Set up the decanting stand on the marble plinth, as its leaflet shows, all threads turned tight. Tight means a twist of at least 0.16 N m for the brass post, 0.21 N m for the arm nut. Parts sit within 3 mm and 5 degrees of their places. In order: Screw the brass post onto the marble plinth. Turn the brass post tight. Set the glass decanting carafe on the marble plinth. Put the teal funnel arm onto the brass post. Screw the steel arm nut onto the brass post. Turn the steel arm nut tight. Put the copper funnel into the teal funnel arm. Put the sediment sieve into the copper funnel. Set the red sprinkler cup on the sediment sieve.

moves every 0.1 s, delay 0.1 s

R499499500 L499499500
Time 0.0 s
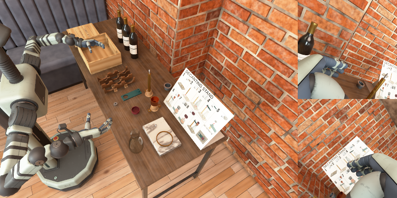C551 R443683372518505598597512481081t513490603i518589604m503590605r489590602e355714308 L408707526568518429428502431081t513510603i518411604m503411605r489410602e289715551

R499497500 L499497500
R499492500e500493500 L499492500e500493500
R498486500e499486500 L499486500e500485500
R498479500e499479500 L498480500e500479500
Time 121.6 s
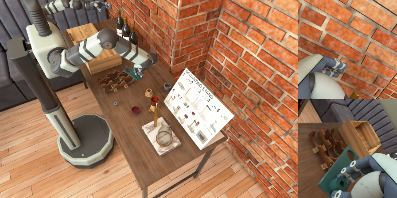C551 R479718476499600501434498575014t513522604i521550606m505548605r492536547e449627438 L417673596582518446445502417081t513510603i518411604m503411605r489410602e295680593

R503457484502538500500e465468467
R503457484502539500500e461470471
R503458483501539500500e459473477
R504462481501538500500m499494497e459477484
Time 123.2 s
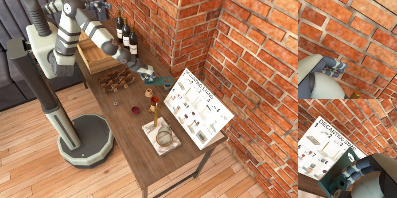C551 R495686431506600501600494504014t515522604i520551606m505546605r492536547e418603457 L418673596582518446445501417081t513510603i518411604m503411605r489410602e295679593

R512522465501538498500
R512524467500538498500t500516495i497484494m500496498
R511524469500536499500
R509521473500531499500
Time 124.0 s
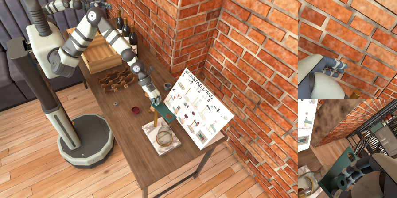C551 R504702407505600495564493423014t514523604i520552606m505547605r492536547e436619465 L418673596582518446445501417081t513510603i518411604m503411605r489410602e295680593

hold
R499499500500500499500t499516495m500496499
hold
hold
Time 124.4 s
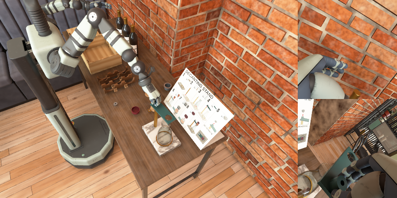C551 R504702407505600495563493423014t514523604i520552606m505547605r492536547e436619465 L417672596582518446445502417081t513510603i518411604m503411605r489410602e295680593

R501501505499499501500
R503504511499498503500
R505509516498498504500
R505512516498498503500
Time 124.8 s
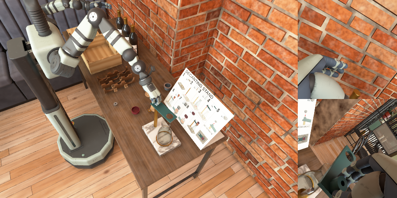C551 R505703410503600494564494424014t512523604i520552606m505548606r492536547e436620468 L417672596582518446445502417081t513510603i518411604m503411605r489410602e295680593

R503511511499498502500
R501509503
hold
hold
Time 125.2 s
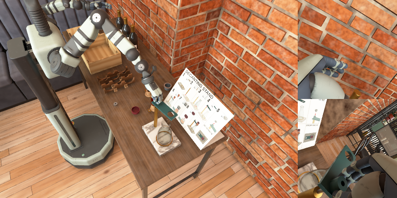C551 R506707414500600492566494425014t512523604i520551606m505548606r492536547e437623470 L418673596582518446445501417081t513510603i518411604m503411605r489410602e295680593

hold
Rt503516495i497484493
R499500500
hold
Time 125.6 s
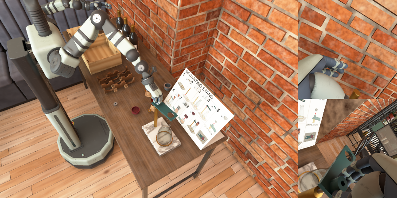C551 R506708414500600493566494425014t512523604i520551606m505548606r492536547e437623470 L417672596582518446445502417081t513510603i518411604m503411605r489410602e295680593

R499500500
R499500500
hold
hold
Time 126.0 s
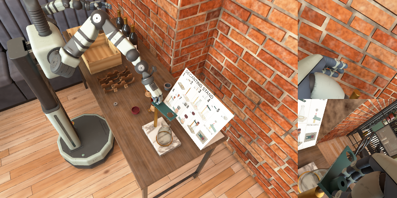C551 R506708414500600493566494425014t513523604i520551606m505547605r492536547e437623470 L417673596582518446445502417081t513510603i518411604m503411605r489410602e295680593

hold
R499500499497502498500
R499500499495503497500
R499502499496502498500
R499504499
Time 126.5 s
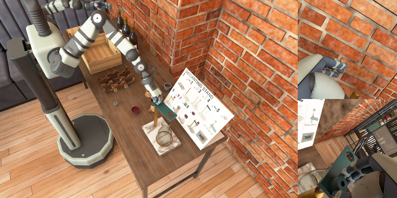C551 R506708414502599489564490424014t512523604i520551606m505547605r492536547e437624472 L417672596582518446445502417081t513510603i518411604m503411605r489410602e295680593

R499506498
R500499498
R500499498
hold
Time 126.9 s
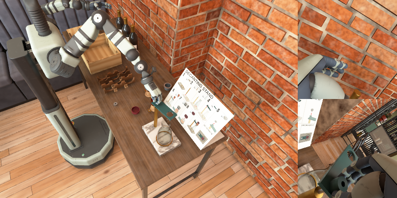C551 R505708414503599487564488424014t512522604i520551605m505547605r492536547e437625473 L417673596582518446445502417081t513510603i518411604m503411605r489410602e295680593

hold
hold
hold
R499499497
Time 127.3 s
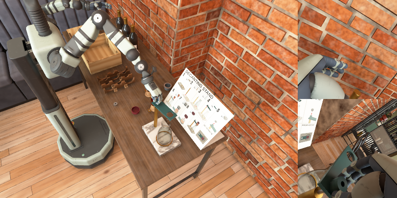C551 R506708414503599487564489424014t512522604i520551605m505547605r492536547e437625473 L417673596582518446445501417081t513510603i518411604m503411605r489410602e295680593

R499498497
R499499497
R499501498
R499504498
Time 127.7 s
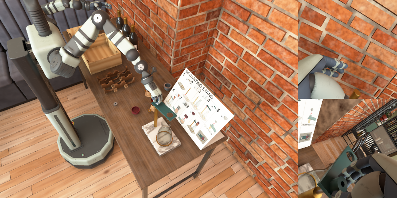C551 R506708413503599488564489424014t512522604i520551605m505547605r492536547e437625473 L417673596582518446445502417081t513510603i518411604m503411605r489410602e295680593

R500505499
R500505499
R500505499
R499505499
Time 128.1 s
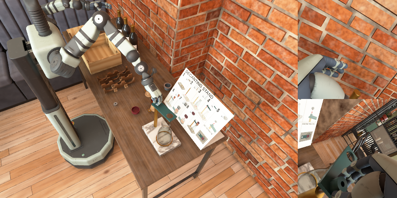C551 R506710413503599487564489424014t513522604i520551605m505547605r492536547e438626473 L417673596582518446445501417081t513510603i518411604m503411605r489410602e295680593

R499505499
R499506499
R500506499t503517495
R500505499
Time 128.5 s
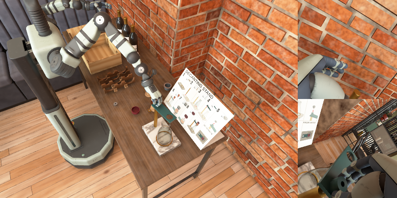C551 R506713413503599487563489424014t513522604i520551605m505547605r492536547e439627473 L417673596582518446445502417081t513510603i518411604m503411605r489410602e295680593

R499505499
R499505499
R499505499
R500505499
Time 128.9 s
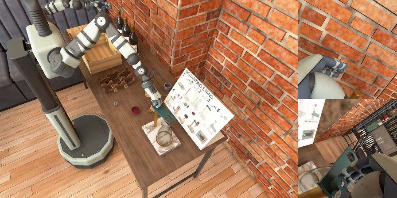C551 R506715413503599487564489424014t513522604i520551605m505547605r492536547e440628473 L417673596582518446445502417081t513510603i518411604m503411605r489410602e295680593

R499506499
R499505499
R499504499
R499503499
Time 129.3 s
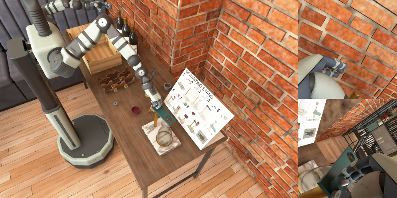C551 R506718413503599487563489424014t513522604i520551605m505547605r492536547e441630473 L417673596582518446445501417081t513510603i518411604m503411605r489410602e295680593

R499499499
hold
R500500498
hold
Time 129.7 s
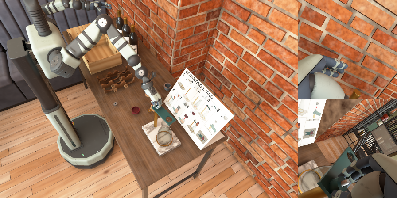C551 R506718413503599488563489424014t513522604i520551605m505547605r492536547e441630473 L417673596582518446445502417081t513510603i518411604m503411605r489410602e295680593

hold
hold
hold
R500501499
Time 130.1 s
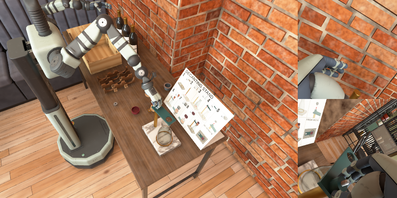C551 R506718413503599487563489424014t513522604i520551605m505547605r492536547e441630472 L417673596582518446445501417081t513510603i518411604m503411605r489410602e295680593

R499503499
R499505499
R500500499
hold
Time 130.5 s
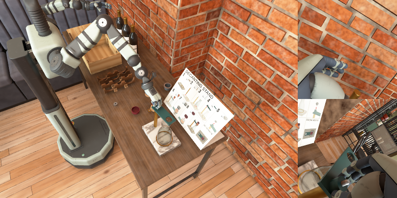C551 R506718413503599487563488424014t513522604i520551605m505547605r492536547e441630473 L417672596582518446445502417081t513510603i518411604m503411605r489410602e295680593

R500500498
hold
hold
hold
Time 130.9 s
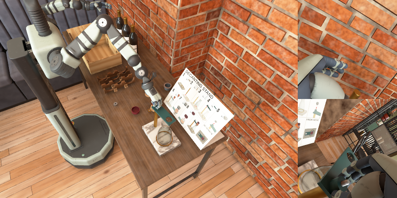C551 R506718413503599488563489424014t513522604i520551605m505547605r492536547e441630472 L417673596582518446445501417081t513510603i518411604m503411605r489410602e295680593

hold
R499500499500498500500
R499500499500496500500
hold
hold
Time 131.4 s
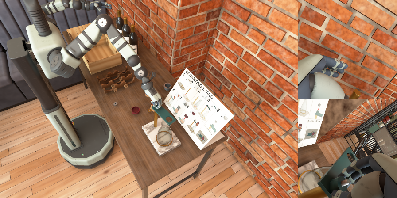C551 R506718413503599488566489426014t513522604i520551605m505547605r492536547e441629472 L417673596582518446445502417081t513510603i518411604m503411605r489410602e295680593

Rt501513497i498489496m500498499
Rt500504499i499496499m500499500
Rt500499500i500501500m500501500
hold
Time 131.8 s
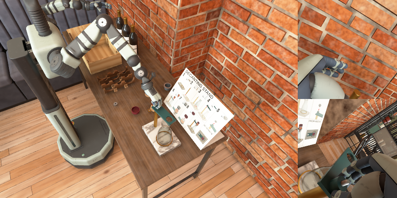C551 R506718413503599488566489426015t513522604i520552606m505547606r492536547e441629472 L417673596582518446445501417081t513510603i518411604m503411605r489410602e295680593

Rt500499500m500501500
R500500499t500499500i500500499m500501500
Rt500497500i500502500m500504500
Rt500493500i500508499m500510499r500499502
Rt500489500i499511500m500517499r500499504
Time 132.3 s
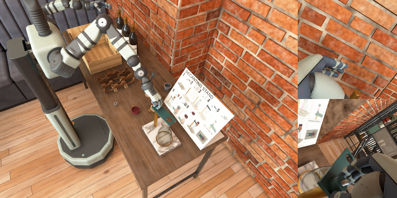C551 R506718413503599488566489426019t513520604i520554605m505549605r492536547e441629472 L417673596582518446445502417081t513510603i518411604m503411605r489410602e295680593

Rt500486500i500512500m500516500r500499504
Rt500491500i500509500m500511500r500499505
Rt500497500r500499504
Rt500502500m500502500r500499504
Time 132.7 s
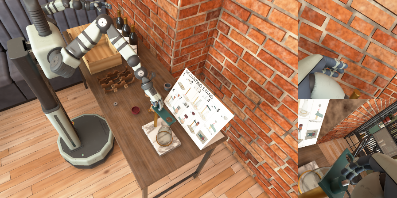C551 R506718413503599488566489426049t513506604i520567605m505568605r492534553e441629472 L417673596582518446445501417081t513510603i518411604m503411605r489410602e295680593

Rt500503500r500500502
Rt500503500
hold
R499499499
R499495498
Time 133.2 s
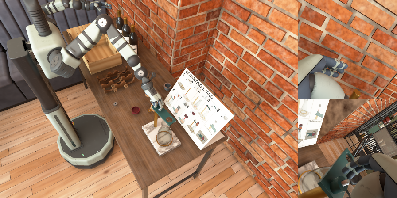C551 R506718413503599488566489426047t513510604i520569605m505569605r492534555e441629472 L417673596582518446445501417081t513510603i518411604m503411605r489410602e295680593

R499490498
R499481499
R499473499
R498469498
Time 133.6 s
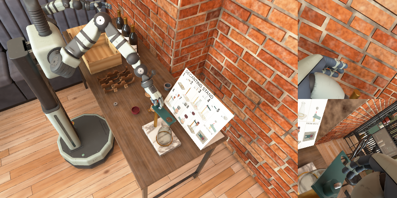C551 R506712413503599488566489426046t513510604i520569605m505569605r492534555e439627472 L418673596582518446445501417081t513510603i518411604m503411605r489410602e295680593

R498470498
R498477498
R499486499
R500494499
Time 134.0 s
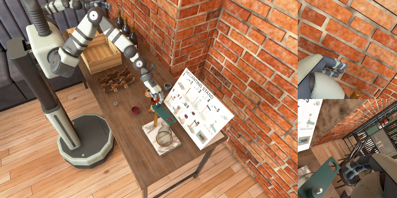C551 R505701413503599488566489426046t513510604i520569605m505569605r492534555e434620471 L417672596582518446445502417081t513510603i518411604m503411605r489410602e295680593

hold
hold
hold
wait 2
R499499498
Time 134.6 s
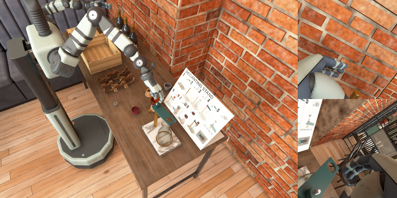C551 R506700413503599488566489426046t513510604i520569605m505569605r492534555e433620471 L417673596582518446445502417081t513510603i518411604m503411605r489410602e295680593

hold
hold
R500500498
hold
hold
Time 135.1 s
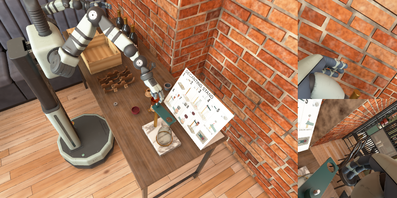C551 R506700413503599488566489426046t513510604i520569605m505569605r492534555e433620471 L417673596582518446445501417081t513510603i518411604m503411605r489410602e295680593

B499497500
B497487500
B494473500
B491460500
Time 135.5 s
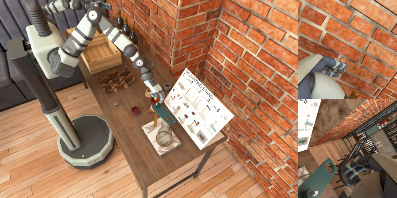C551 R506699411503599487566488426046t513510604i520569605m505569605r492534555e434620469 L418673594582518446445501417081t513510603i518411604m503411605r489410602e296680591

B489450500
B487442500
B486439500
B486440500
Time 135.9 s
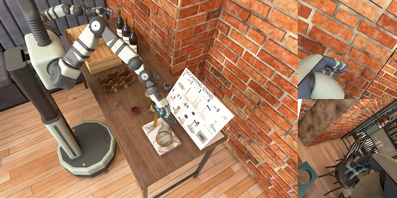C551 R514701388503599488566489426046t513510604i520569605m505569605r492534555e441620449 L425672570582519446445502417081t513510603i518411604m503411605r489410602e302679572

B488445500
R498498502 B490453500
B492464500
B495477500
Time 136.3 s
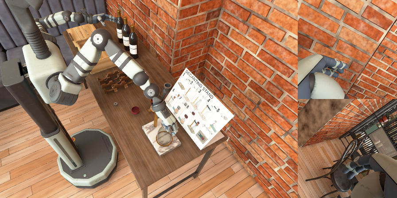C551 R520700366503599488566489426046t513510604i520569605m505569605r492534555e447620427 L432672549582519446445502417081t513510603i518411604m503411605r489410602e309680549

hold
hold
hold
hold
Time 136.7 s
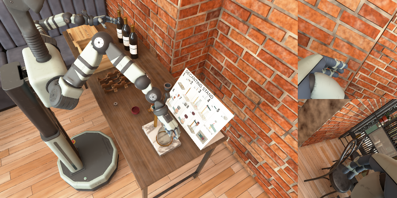C551 R521700364503599488566489426046t513510604i520569605m505569605r492534555e449620421 L433673547582518446445501417081t513510603i518411604m503411605r489410602e311680543

hold
R500502494500500500500
hold
hold
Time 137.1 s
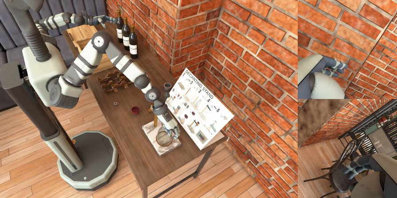C551 R521700363503599487566489426046t513510604i520569605m505569605r492534555e449620421 L433672545582518446445502417081t513510603i518411604m503411605r489410602e311680543

hold
R497499506500497500500
R496500512500493500500
R493500523500486500500
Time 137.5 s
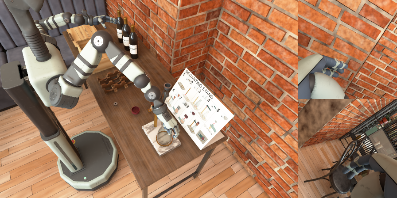C551 R521700365503599487569489428046t513510604i520569605m505569605r492534555e449620422 L433673546582518446445501417081t513510603i518411604m503411605r489410602e311680543

R489500535501480501500e480488507
R485500547501474501500e473478497
R482500555501470501500e470473489
R478500557500467501500e470476489
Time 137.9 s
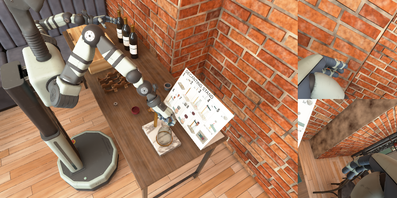C551 R515700385507599491590490458046t513510604i520569605m505569605r492534555e437611422 L433673546582518446445501417081t513510603i518411604m503411605r489410602e311680543

R475500556500466501500e472482494
R471501554501466502500 L500499498
R467502553501466502500
R464502551500466502500
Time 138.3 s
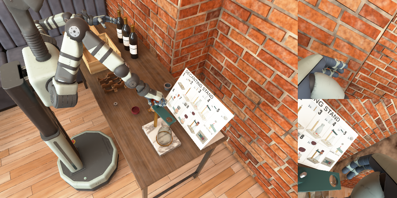C551 R502700409509600496599492507046t513510604i520569605m505569605r492534555e425605420 L433673546582518446445501417081t513510603i518411604m503411605r489410602e311679543

R460503548500466502500
R458507545500466503500
R457513542500465503500
R457522539499464503500
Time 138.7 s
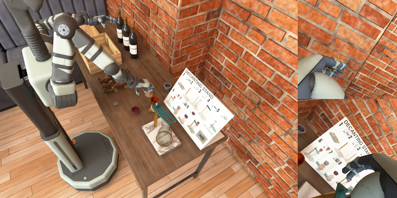C551 R484703429507600500584494554046t513510604i520569605m505569605r492534555e419601416 L433672546582518446445502417081t513510603i518411604m503411605r489410602e311679543

R458529535499463502500
R459537530499464502500
R460543526499465502500
R462547522499465502500
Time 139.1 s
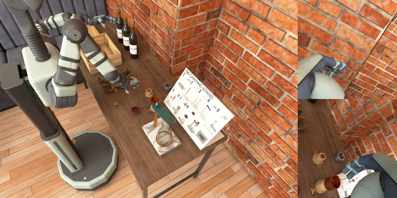C551 R469714441505600502551496586046t513510604i520569605m505569605r492534555e428603414 L433672546582518446445501417081t513510603i518411604m503411605r489410602e311679543

R463549520499466502500
R462550519498466502500
R462550519498466501500e533547527
R462548519498467501500
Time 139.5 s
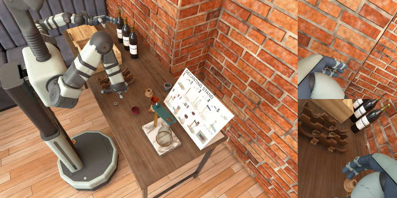C551 R453735449501600502505498600046t513510604i520569605m505569605r492534555e449618418 L433673546582518446445501417081t513510603i518411604m503411605r489410602e311679543

R463547519498468501500
R467541517499471500500
R473535513499476500500e505534521
R481524509499483500500e505524510
